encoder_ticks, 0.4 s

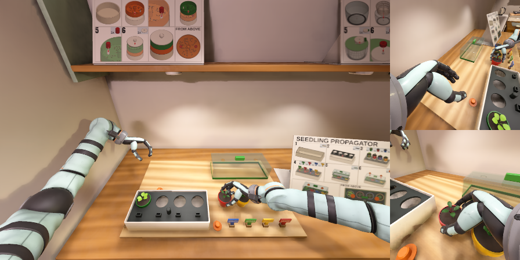R joints 52 67 -74 108 66 -14 71, 464 -129 62, -13 69 -71, 98 18 0, 35, tips 13 6 105, 13 71 106, 5 37 60. L joints 59 37 -10 54 127 -119 30, 566 225 200, -48 -45 -76, -76 64 11, 32, tips 12 -17 104, 18 -61 105, 4 -62 105. Torso joints 303. Base. Camera 122 0 597, 86 0 -51, 0 -100 0
2643,2805,1201,3274,2794,1889,2851,35,13,6,105,13,71,106,5,37,60,2722,2474,1937,2667,3490,697,2389,32,12,-17,104,18,-61,105,4,-62,105,303,0,0,2048

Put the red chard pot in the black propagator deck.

2618,2823,1310,3358,2741,1757,3012,20,14,20,104,14,57,105,5,37,55,2721,2475,1937,2669,3490,697,2390,32,12,-17,104,18,-61,105,4,-62,105,303,0,0,2048
